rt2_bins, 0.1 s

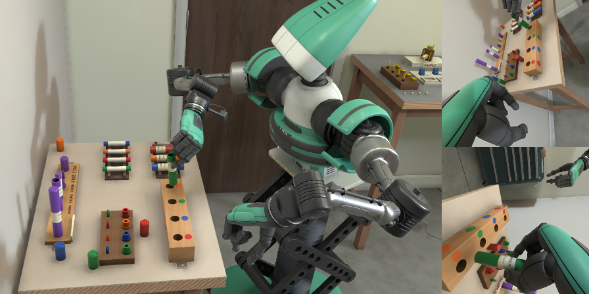R 493 13 138, 67 -2 -74, 7 100 3, 8, tips 16 30 124, 16 61 125, 7 44 63, -10 43 56, -22 41 51. L 526 422 187, 18 3 -98, -23 97 -1, 14, tips 15 -26 125, 15 -67 126, 6 -43 74, -10 -40 66, -22 -39 59. Base. Camera 956 1001 843, -45 -73 -51, -88 47 9

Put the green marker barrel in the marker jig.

0 130 137 127 126 118 129 255 128 128 128 128 128 128 128 128 128 128 128 128 128 128 128 128 128 128 128 128 128 218 128 128 128 128 128 128 128 128 128 128 128 128 128 128 128 128 128 128
